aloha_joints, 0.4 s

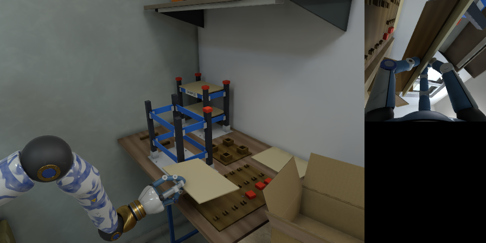R joints 13 63 15 107 -9 -90 -12, 718 -4 137, 98 -1 21, -21 -1 98, 4, tips 0 -21 143, 5 -1 145, -5 -1 145. Torso joints 574. Base. Camera 371 -611 649, 48 79 -40, 84 -54 -7
[0.233, 1.105, 0.264, 1.871, -0.149, -1.575, -0.204, 0.03, 0.000, -0.021, 0.143, 0.005, -0.001, 0.145, -0.005, -0.001, 0.145, 0.574, 0.000, 0.000, 0.000]

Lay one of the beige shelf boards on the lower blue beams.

[0.247, 1.055, 0.304, 2.111, -0.120, -1.773, -0.194, 0.20, 0.000, -0.001, 0.133, -0.027, -0.016, 0.115, 0.028, -0.016, 0.114, 0.574, 0.000, 0.000, 0.000]
